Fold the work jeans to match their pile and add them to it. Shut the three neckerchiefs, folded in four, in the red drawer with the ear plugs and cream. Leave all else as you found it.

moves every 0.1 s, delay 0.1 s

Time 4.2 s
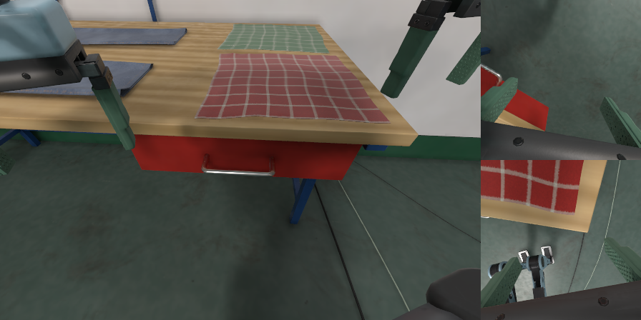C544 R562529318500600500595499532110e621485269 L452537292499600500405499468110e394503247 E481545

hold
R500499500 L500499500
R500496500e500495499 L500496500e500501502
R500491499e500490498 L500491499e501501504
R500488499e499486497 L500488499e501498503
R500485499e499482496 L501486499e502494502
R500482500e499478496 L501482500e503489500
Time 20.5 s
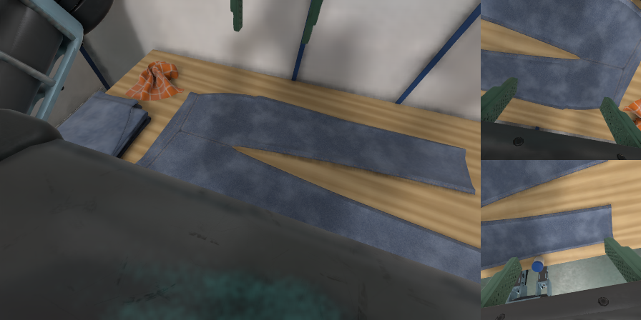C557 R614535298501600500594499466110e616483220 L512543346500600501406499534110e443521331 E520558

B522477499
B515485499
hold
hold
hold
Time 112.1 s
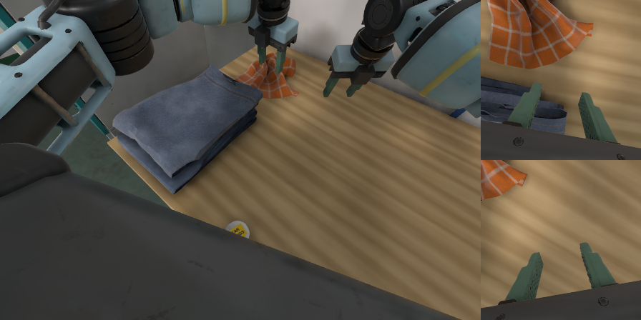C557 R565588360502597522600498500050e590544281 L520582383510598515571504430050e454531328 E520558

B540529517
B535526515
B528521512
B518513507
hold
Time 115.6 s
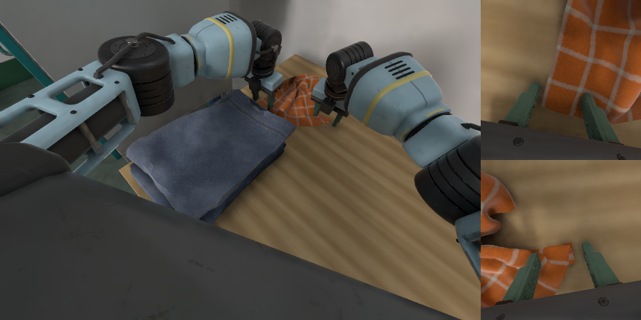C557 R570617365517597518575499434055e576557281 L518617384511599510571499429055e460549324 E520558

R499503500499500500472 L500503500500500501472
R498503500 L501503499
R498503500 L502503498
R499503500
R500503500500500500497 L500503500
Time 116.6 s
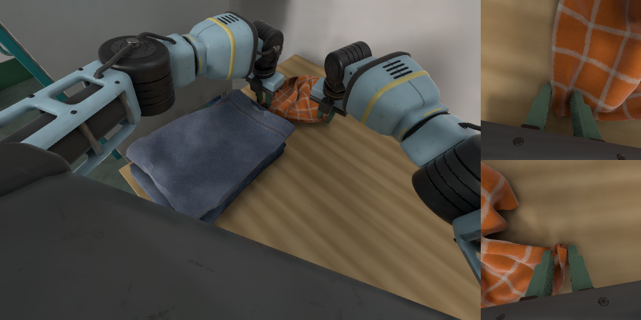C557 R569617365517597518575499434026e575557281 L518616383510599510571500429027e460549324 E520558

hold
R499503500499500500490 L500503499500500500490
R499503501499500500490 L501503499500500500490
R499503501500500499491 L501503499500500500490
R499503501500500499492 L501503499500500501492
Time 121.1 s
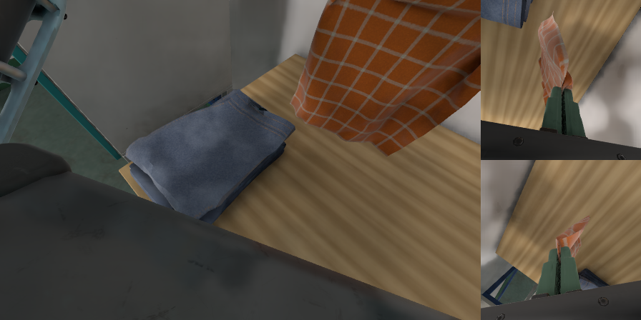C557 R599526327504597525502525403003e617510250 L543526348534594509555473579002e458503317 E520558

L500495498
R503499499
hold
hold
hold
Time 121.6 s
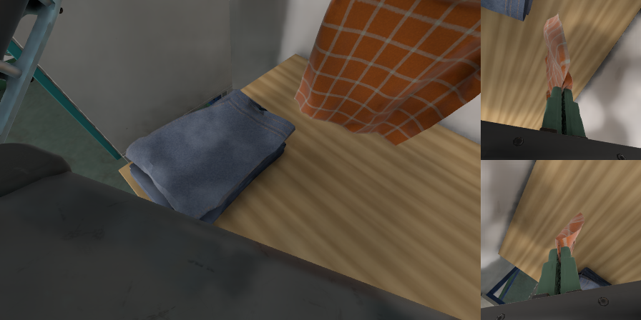C557 R599525326504597525501525403003e617509249 L544525347535593509552473581002e458502316 E520558

hold
hold
hold
hold
hold
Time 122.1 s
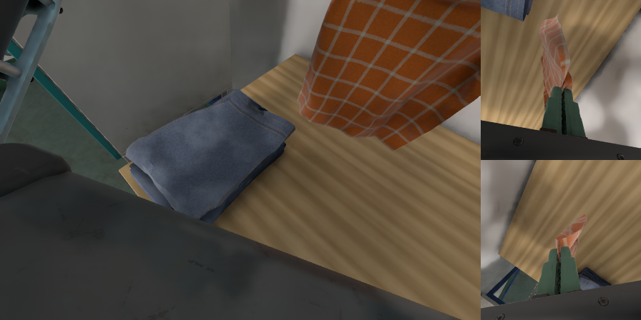C557 R599525326504597525501525403003e617509249 L544525347535593509552473581002e458502316 E520558

hold
hold
hold
hold
hold
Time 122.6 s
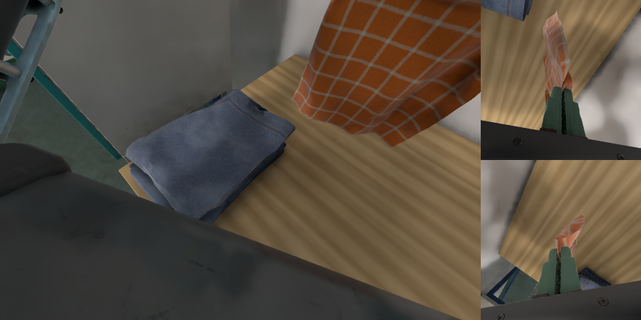C557 R599525326504597525501525403003e617509249 L544525347535593509552473581002e458502316 E520558

hold
hold
hold
hold
hold
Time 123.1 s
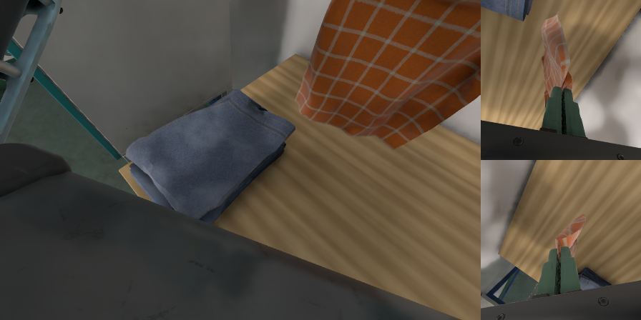C557 R599525326504597525501525403003e617509249 L544525347535593509552473581002e458502316 E520558

hold
hold
hold
B499498499
B498496499
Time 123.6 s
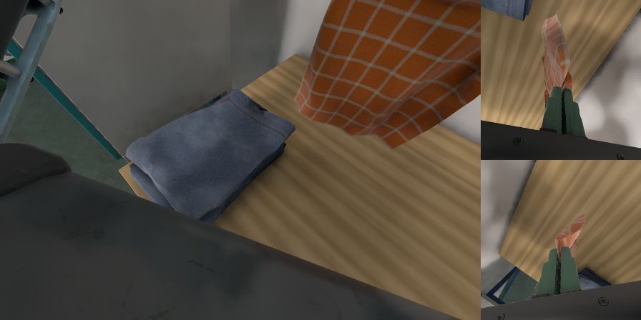C557 R599525326504597525501525403003e618509249 L544525347535593509552473581002e459502316 E520558

B498494498
B497492497
B496490496
B495487495
B494485494
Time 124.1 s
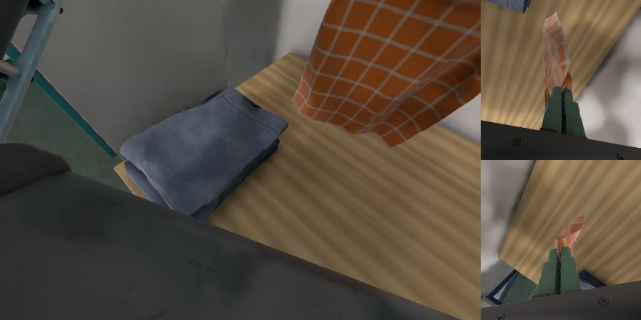C557 R599525326504597525501525403003e618509249 L544525347535593509552473581002e459502316 E520558

B493484494
B493482493
B492480492
B491477491
B491476491
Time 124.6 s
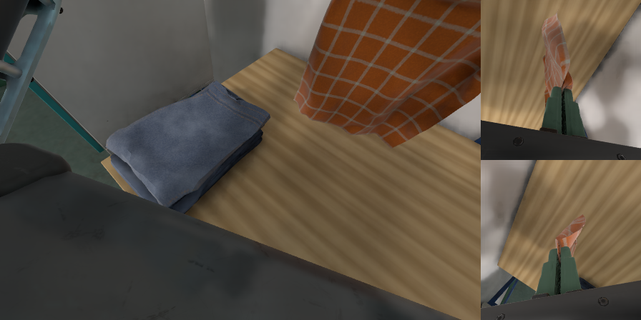C557 R599525326504597525501525403003e618509249 L544525347535593509552473581002e459502316 E520558

B490474490
B489473489
B488471489
B488470489
B488469488
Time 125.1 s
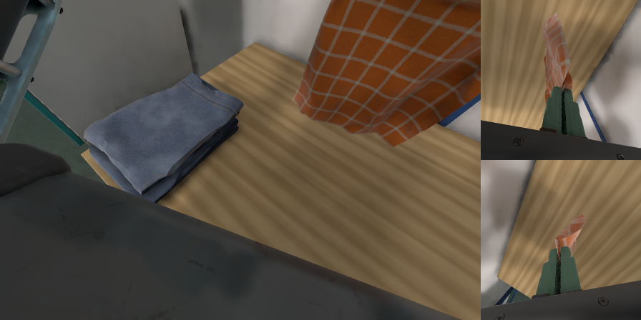C557 R599525326504597525501525403003e617509249 L544525347535593509552473581002e458502316 E520558

B487467487
B486465486
B486464486
B485464486
B485463486
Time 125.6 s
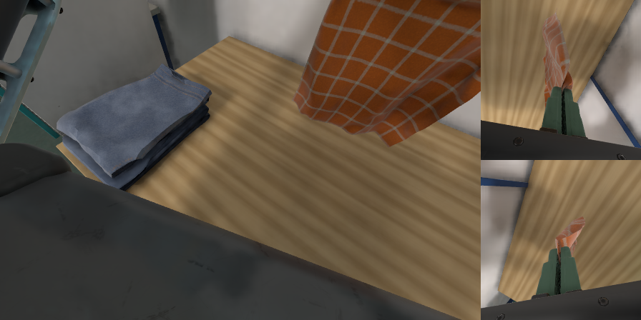C557 R599525326504597525501525403003e617509249 L544525347535593509552473581002e458502316 E520558

B485462486
B485462485
B484461485
B484461485
B484460485
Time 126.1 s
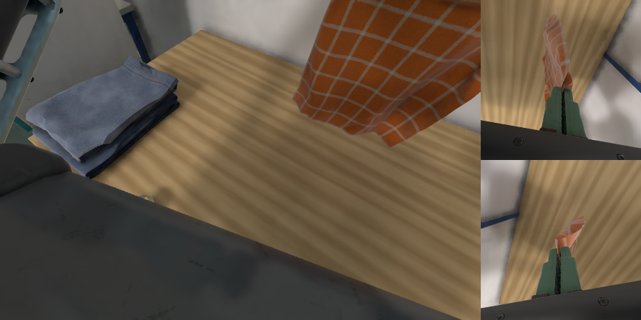C557 R599525326504597525501525403003e617509249 L544525347535593509552473581002e458502316 E520558

B484460484
B484460484
B484460485
B484460485
B484461485
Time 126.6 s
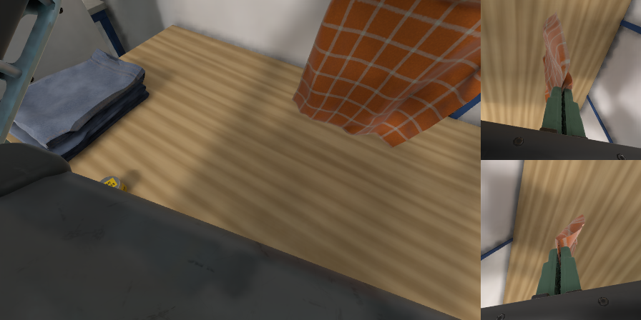C557 R599525326504597525501525403003e617509249 L544525347535593509552473581002e458502316 E520558

B484462485
B485462485
B485463485
B485463486
B486464486
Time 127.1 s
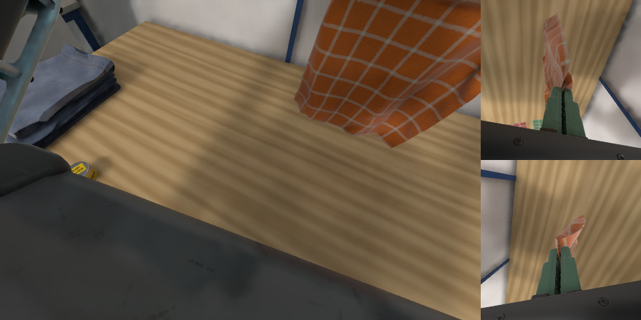C557 R599525326504597525501525403003e617509249 L544525347535593509552473581002e458502316 E520558

B486465486
B486466487
B487467488
B488469488
B488470488
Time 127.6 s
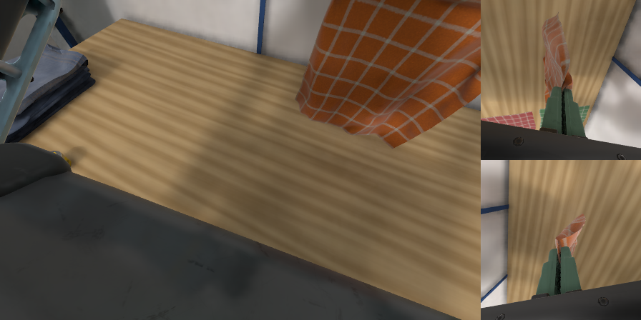C557 R599525326504597525501525403003e617509249 L544525347535593509552473581002e458502316 E520558

L497501503 B489471489
B489473490
B490475490
B491476491
B491478491
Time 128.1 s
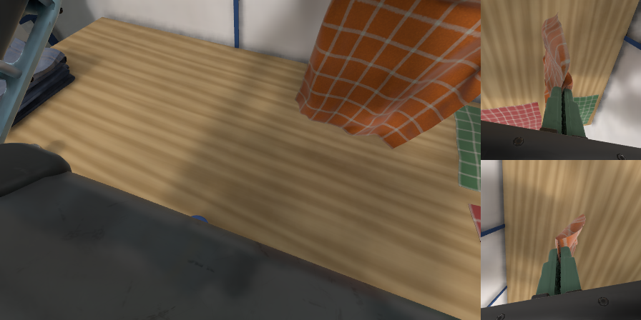C557 R599525326504597525501525403003e617509249 L544525347535593509552473581002e458502316 E520558

B492480492
B493482493
B494484494
B495486495
B495488496
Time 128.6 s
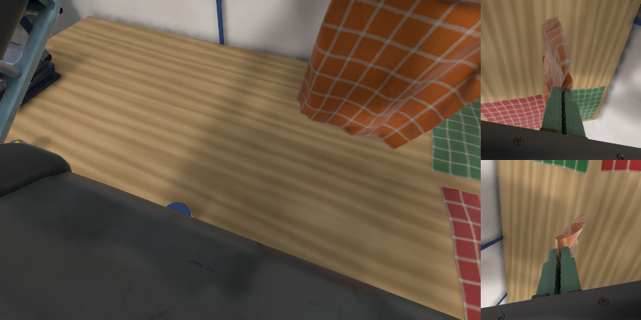C557 R599525326504597525501525403003e617509249 L544525347535593509552473581002e458502316 E520558

B496490496
B497493497
B498495498
B499497499
R502501500
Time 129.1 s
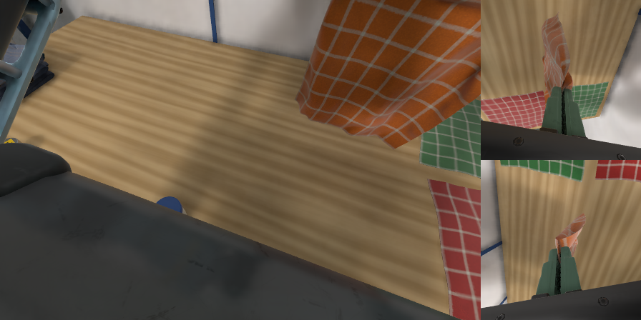C557 R599525326504597525501525403003e617509249 L544525347535593509552473581002e458502316 E520558

hold
hold
R500500500500500500500 L500500500500500500500
E490498
E466495
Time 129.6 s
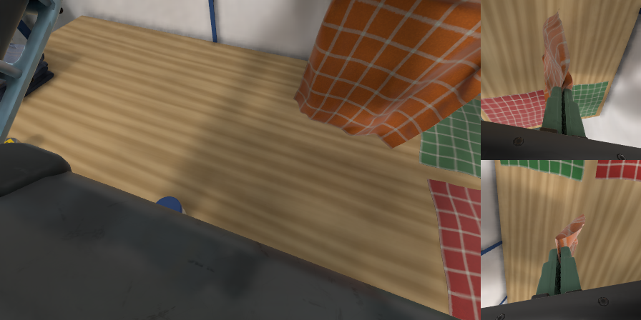C557 R598525327504597525502525403003e617509250 L543525347535593509551473581002e458502316 E520558

E439491
E425489
E433490
hold
hold
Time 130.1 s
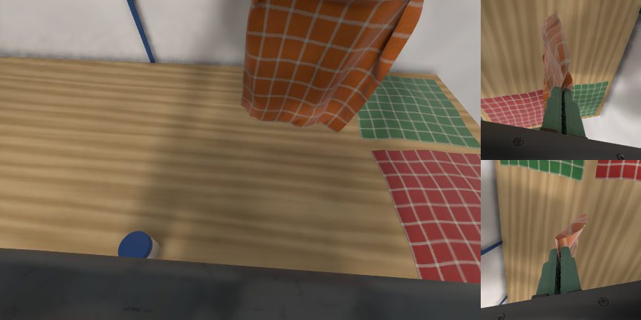C554 R565525352495597525532525409003e607510285 L506525354531593520523473593002e435503298 E501555

hold
hold
hold
hold
hold
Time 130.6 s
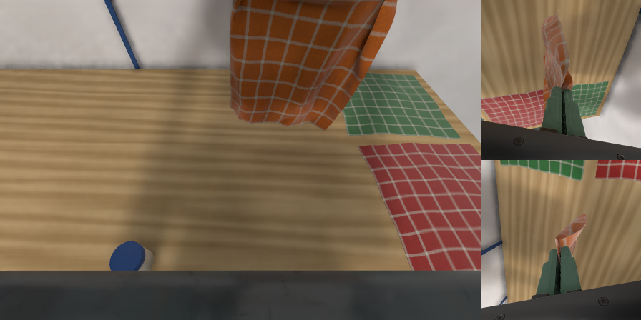C554 R562525354495597525534525409003e606510287 L503526354530593520521473594002e433503296 E500555

hold
R496502509 L494502509501500501500
R491503518501501501500 L489503518502500502500
R484507526502501502500 L482506526503500503500
R479510530503501502500 L478509530505500504500
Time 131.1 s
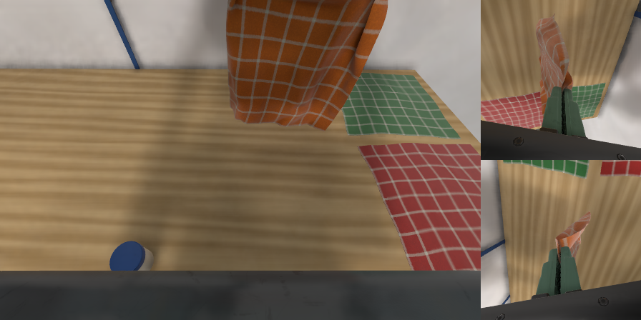C554 R558527360493596526533527409003e600511291 L499527361528593522521471593002e435504297 E500555

R476515529504501503500 L475514529506499504500
R475520524504501504500 L474519524506499505500
R480527514504501504500 L479527514506499505500
R488532502503501503500e511518501 L487532502505500504500
R495532487501501502500e521516495 L493532488502500503500
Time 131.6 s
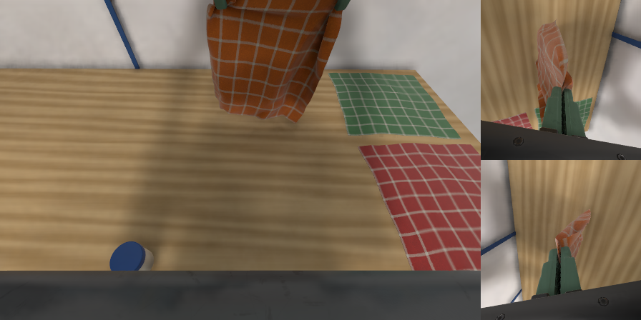C554 R547539369488594532529535411003e596517295 L489538370521592532522464591002e427509298 E500555

R499528475498501501500e524515492 L497528475499500502500
R501525469e525514490 L498526469498501501500
R501524467498500500500e523510489 L497525467498501500500
R501525467497499500500 L497524467497501500500
R501522466497500500500 L498522466497500501500
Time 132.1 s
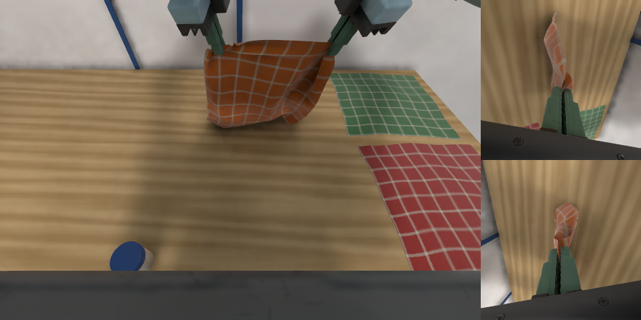C554 R547552353487595530529532410003e609524290 L488552354521593529523466591002e413513297 E500555

R501521466498500500500 L499521466498500501500
R501523465497500500500 L498523466498501501500
R501523466 L497523466498501501500
R501523466497500499500 L497524466497500501500e487504496
R501524466496499499500 L498524466496501501500e489505497
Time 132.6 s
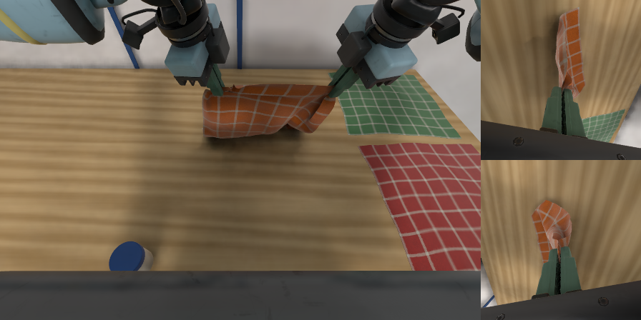C554 R547563335487595527528529409003e618530284 L488563335521594526523469592002e405516294 E500555

R501525465495499499500 L498524466496503501500e491507498
R502524466495499500500 L497524466495503502500e493507499
R501523466494499500500 L497524466495503502500e494506499
R501523465494499499500 L498524466495502501500
R502524465495499499500 L497525465495502501500
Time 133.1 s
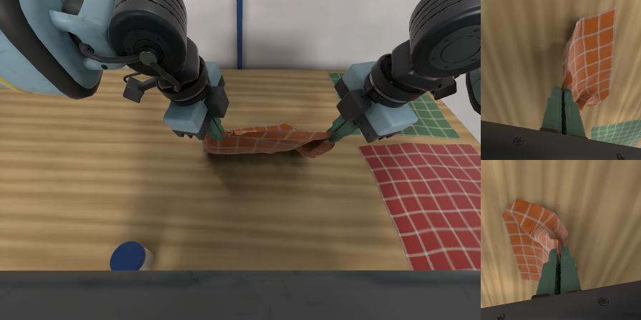C554 R546576316486597518530521407003e624535279 L488576317521596518527477593002e401520294 E500555

R502523465495499499500 L497523465495503501500
R502523464494499499500e509506491 L497523464495503502500
R501523465495499499500 L497523465495502502500
R502522466495499499500 L497523466496502502500
R502519469495499499500 L497520469496503502500
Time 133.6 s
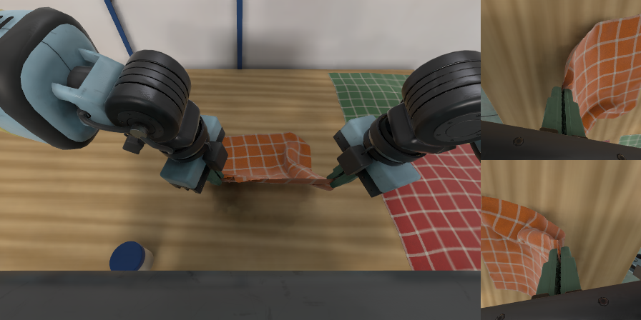C554 R546588298486599510532514406003e628539274 L488588298521597510531484594002e400526295 E500555

R502515475496499499500 L498516474
R502512481 L499512480497502501500e501535504
R502509487498499499500 L498509486e499559502
R501505493 L496506494e499543499
Le500515499
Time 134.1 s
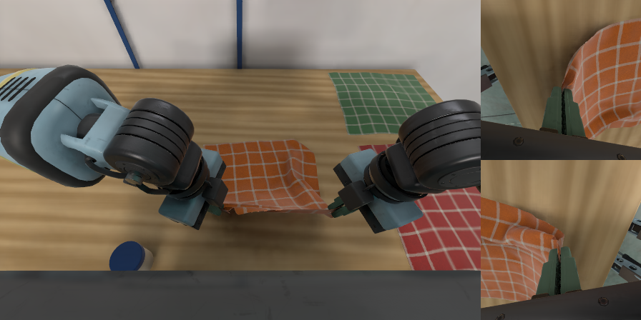C554 R547594289486599506533510406003e630542272 L488594289522597505533487593002e400544296 E500555

hold
hold
hold
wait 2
R501501501 L497501501 B499500500
R500501503 L496501503 B497499500
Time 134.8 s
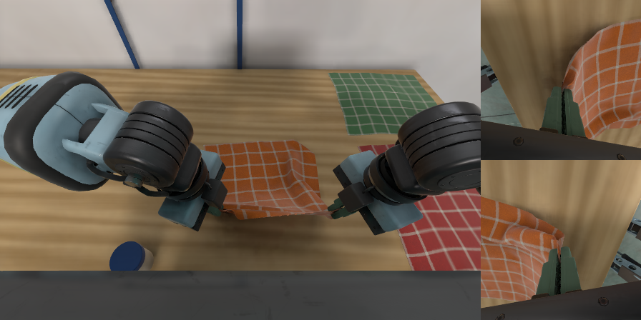C554 R546594289486599506533510406003e629542272 L488593289522597505533487593002e400544295 E500555

R500500505 L496501505 B495498500
R499500506 L496500506 B494497500
R498500508 L495500508 B492497499
R498501510 L493501510 B490497499
R497501512 L493501511 B489496499
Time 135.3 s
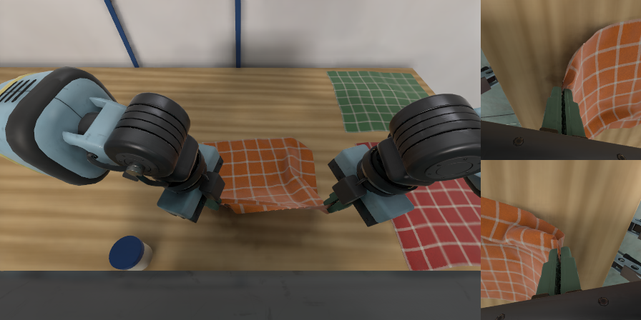C554 R545594293486599505533510406003e627542275 L486593293521598505533488593002e398544294 E500555

R496500512 L493501512 B488495500
R496500514 L492501514 B487495500
R496500515 L492501514 B486495499
R495501515e493497508 L491501514 B485495499
R495501515 L492501515500499501500 B485495499
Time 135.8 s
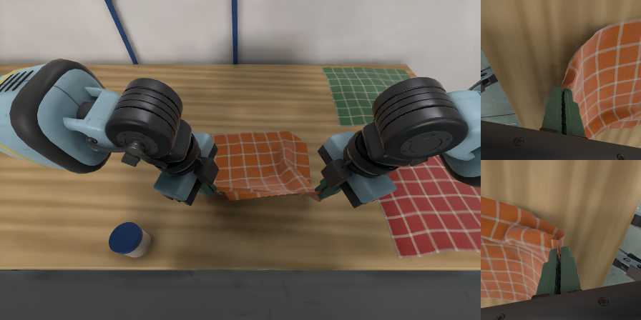C554 R542594300486599505533509406003e624542279 L483594300521598505533488593002e395545293 E500555

R495500515 L492501515 B485495499
R495501515500499500500 L491501515 B485495499
R495501514 L492501515 B486495499
R496501514 L492501514 B487495499
R496501513 L493501513 B488495500
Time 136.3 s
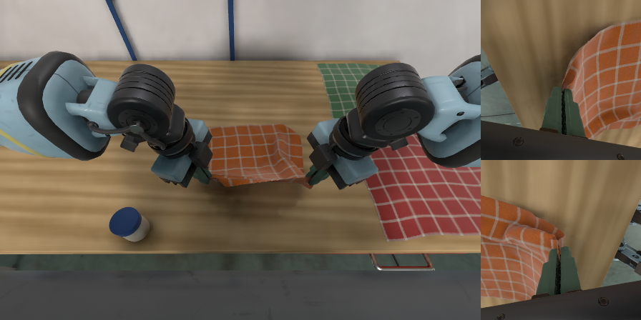C554 R539594308486599505534510406003e620542283 L480594308521598505532488594002e393545292 E500555

R497501512 L493501512 B489496500
R497500510 L493501510 B490496499
R497500509 L494501509 B492497499
R499501507 L495501507 B494498500
R500501506 L496501505 B495498500
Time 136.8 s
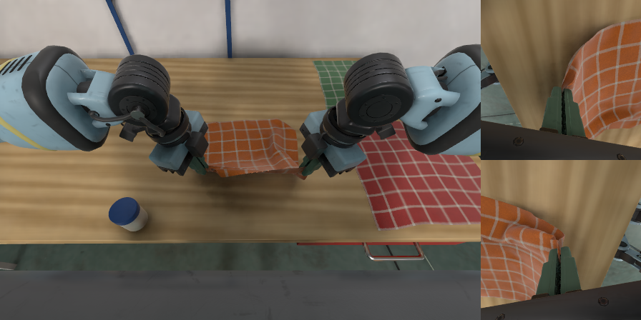C554 R536594313486599506534510406003e617543286 L478594313521598505532488594002e392545291 E500555

R500501503 L496501503
R501500501
hold
hold
R501501500
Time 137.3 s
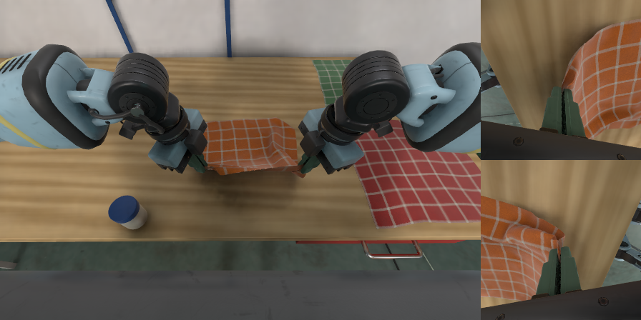C554 R536594314486599505534510406003e616543286 L477594314521598505532488594002e392545291 E500555

hold
L498501501
hold
hold
R500501499500500500500 L500501499500500500500
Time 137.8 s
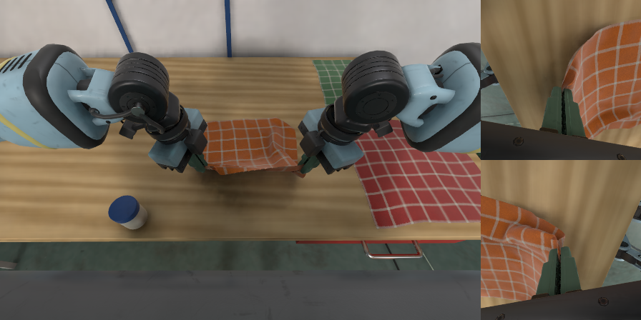C554 R536594314486599506534510406003e616543286 L477594314521598505532488594002e392545291 E500555

R500505494501500500500 L500505494501501500500
R501511489502500500500 L499511489502502502500
R500516485503500500500 L499516484503503503500
R501518483503500499500 L499519482504503503500
R501520482503500499500 L499520481505504503500
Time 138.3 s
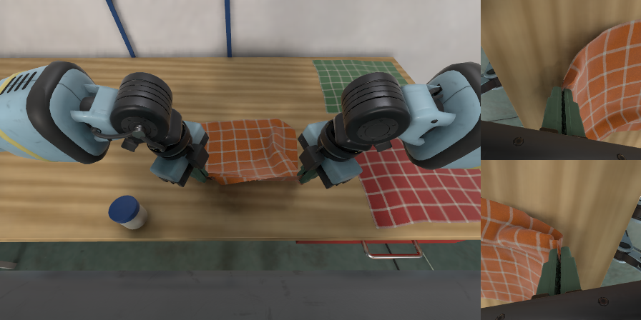C554 R536600308486598510533514407003e618546284 L478600308520598509535484592002e391548290 E500555

R500520482503500500500 L499520482505504503500
R500521483503500499500 L499522482504504503500
R501522484503500498500 L499522483504505503500
R501521486502500498500 L499521485503505503500
R501519488502500498500e498508500 L499519487503505503500e505507501
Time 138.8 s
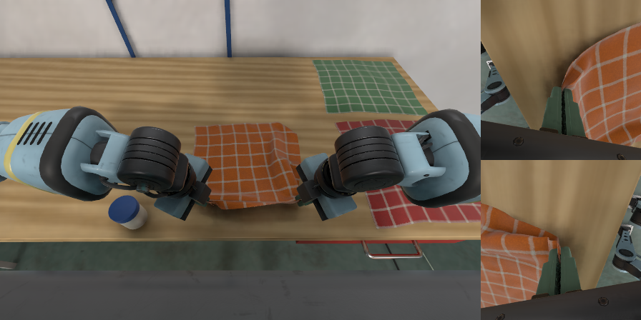C554 R536611299487598516534519408003e619552282 L478610299516597516543479588002e392554290 E500555

R500515492 L499516490502504503500
R500511494501500499500 L499511494501503503500
L499506497501502502500
R501503499500500499500
L499501499
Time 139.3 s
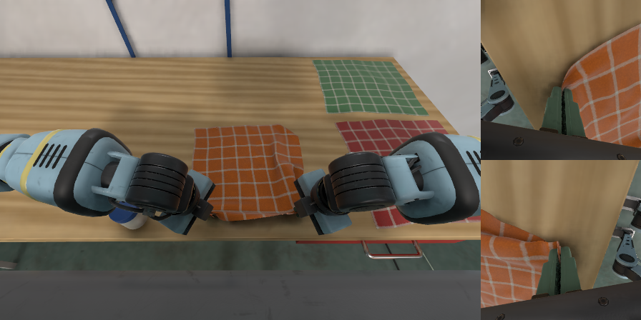C554 R536615297489598518534520408003e618555282 L478615296514597518547477585002e394556290 E500555

hold
hold
R503500494500500499540
R507498488500500499540
R511493488498500498540
R512487493497500498540
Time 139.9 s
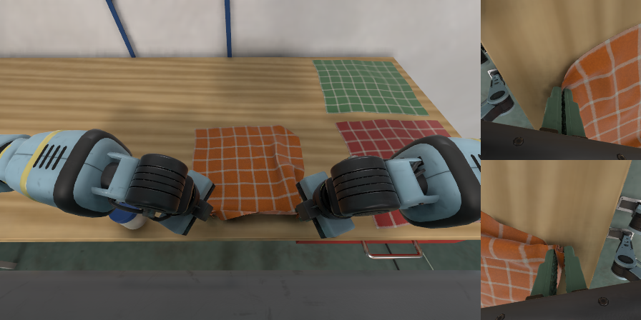C554 R538614294490598517533520408026e620554281 L478615296514597518547478585002e394556290 E500555

R509483497496499497527
R507480499496499496500
R505478501496500496500
R504478501496500497500e499483504
R504478501497500497500e498483504
